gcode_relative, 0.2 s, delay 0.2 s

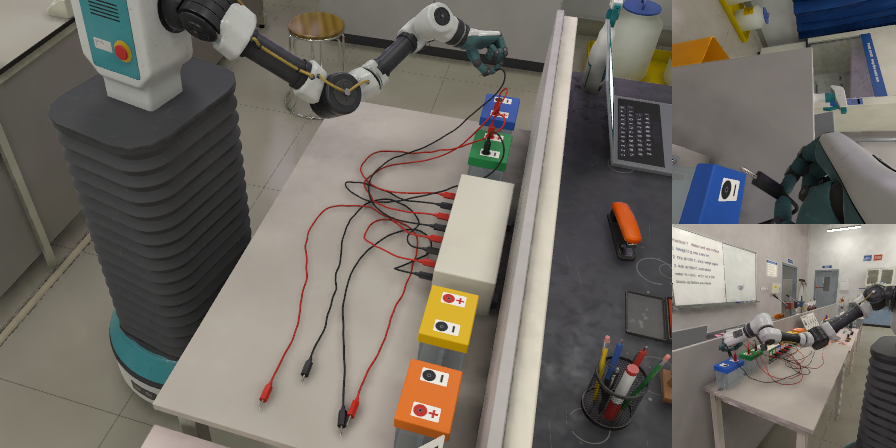R 526 -666 192, -9 -69 -72, 96 -26 13, 0, tips 17 36 106, 19 54 108, 6 44 66, -10 41 60, -21 40 54. Base. Camera -954 -1051 1019, 64 37 -67, 50 -87 0

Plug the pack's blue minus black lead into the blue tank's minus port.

G91 G1 X1.8 Y-5.3 Z3.9 A-7.6 B1.3 C0.7 S0.1
M100 (middle) 0.0 -0.1 1.1
M100 (little) -0.4 0.0 1.0
